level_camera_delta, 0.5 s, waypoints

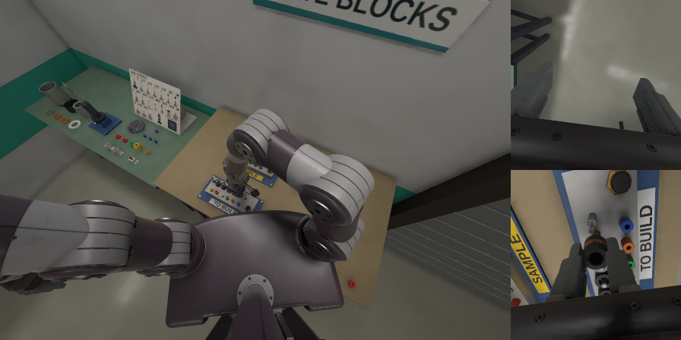R -66 764 291, 0 100 0, -48 0 -88, 27. L -490 554 6, 1 100 0, -37 1 -93, 94. Base. Camera 863, 0 89 46, 100 0 0

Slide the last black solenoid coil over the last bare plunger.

R500526500500501500473 L501500500501502500500 B500500500
